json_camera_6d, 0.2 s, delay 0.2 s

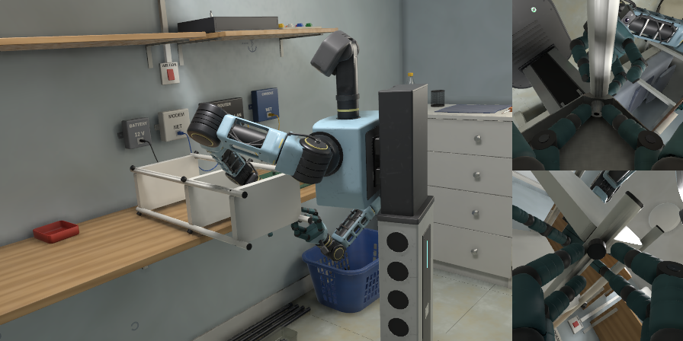R 147 157 1610, -58 -58 -56, 79 -58 -21, 23, tips 18 -20 131, 19 20 131, -19 20 131, -19 -20 131. L 109 139 1583, 74 61 28, 51 -78 37, 112, tips 19 92 115, 19 -92 115, -19 -13 132, -19 12 131. Base. Camera 1346, -8 -97 -23
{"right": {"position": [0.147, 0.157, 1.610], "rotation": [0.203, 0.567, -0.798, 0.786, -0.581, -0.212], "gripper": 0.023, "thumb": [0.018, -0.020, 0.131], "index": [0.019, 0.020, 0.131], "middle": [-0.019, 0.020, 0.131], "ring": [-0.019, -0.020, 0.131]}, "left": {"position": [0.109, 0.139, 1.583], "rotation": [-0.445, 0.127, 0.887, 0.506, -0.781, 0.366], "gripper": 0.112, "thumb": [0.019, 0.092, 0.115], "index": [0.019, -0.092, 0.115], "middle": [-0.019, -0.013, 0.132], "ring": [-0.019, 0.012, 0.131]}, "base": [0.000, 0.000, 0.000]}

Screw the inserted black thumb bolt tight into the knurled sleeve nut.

{"right": {"position": [0.147, 0.157, 1.610], "rotation": [0.194, 0.573, -0.797, 0.789, -0.573, -0.221], "gripper": 0.011, "thumb": [0.018, -0.017, 0.131], "index": [0.019, 0.011, 0.131], "middle": [-0.019, 0.011, 0.131], "ring": [-0.019, -0.013, 0.131]}, "left": {"position": [0.109, 0.139, 1.584], "rotation": [-0.446, 0.128, 0.886, 0.505, -0.781, 0.367], "gripper": 0.112, "thumb": [0.019, 0.092, 0.115], "index": [0.019, -0.091, 0.116], "middle": [-0.019, -0.005, 0.129], "ring": [-0.019, 0.004, 0.129]}, "base": [0.000, 0.000, 0.000]}
